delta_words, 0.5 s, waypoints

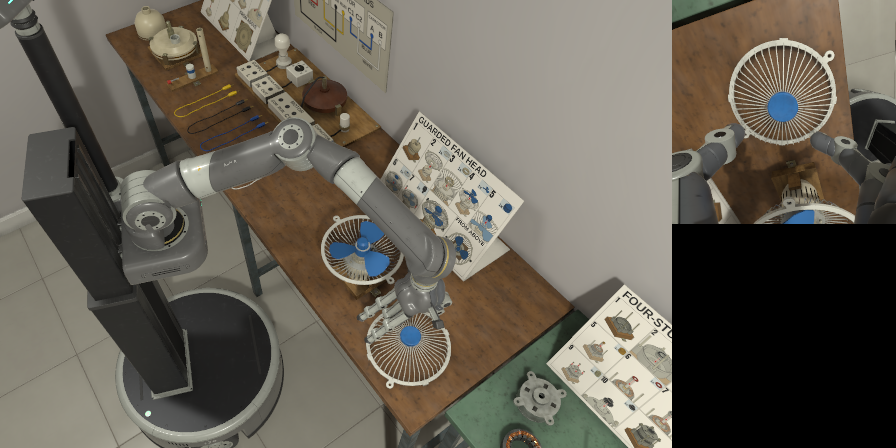R 191 1233 628, -1 100 1, -96 -1 -28, 75, tips 0 -58 176, 30 124 157, 0 40 170, -30 125 157. Base. Camera 1388, 0 80 60, 100 0 0

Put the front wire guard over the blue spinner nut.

R right 4 down 33 near 5 tipnear 1 ccw 2 tipright 1 close 22t500519488i500499500m500496493r500499500 B500500500
